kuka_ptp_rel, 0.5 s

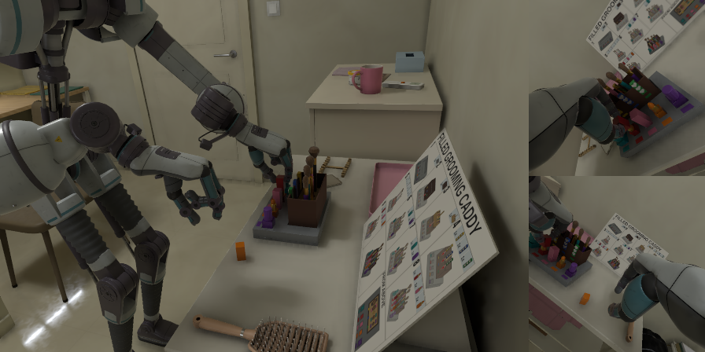R joints 11 53 -15 136 20 -62 38, 531 -253 153, 22 4 -97, 96 17 22, 13, tips 22 34 154, 23 82 154, 9 54 93. L joints 51 26 -64 118 -7 -100 56, 603 35 103, 15 29 -95, -99 -1 -16, 5, tips 22 -40 153, 24 -76 155, 9 -56 79. Torso joints 518. Base. Camera 864 -794 528, -31 84 -44, 95 31 -7

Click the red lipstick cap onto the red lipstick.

R: PTP_REL {A1 0.05, A2 0.02, A3 0.02, A4 0.04, A5 0.02, A6 -0.03, A7 0.01}
R: GRIP(13.5)
L: PTP_REL {A1 0.31, A2 0.20, A3 -0.60, A4 -0.24, A5 0.16, A6 0.24, A7 0.61}
L: GRIP(0.0)
